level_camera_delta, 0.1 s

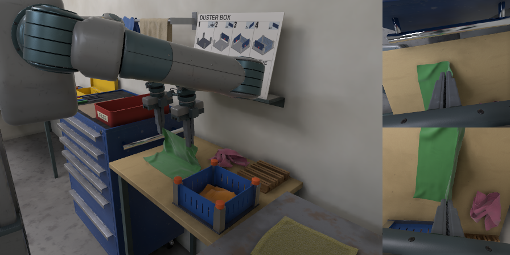R -3 455 1019, 6 100 4, 75 -8 66, 2. L -133 460 1172, 6 100 4, 75 -7 66, 2. Base. Camera 1428, 0 36 93, 100 -1 0

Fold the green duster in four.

R485513490505501495503 L488512491504501494501 B500500500
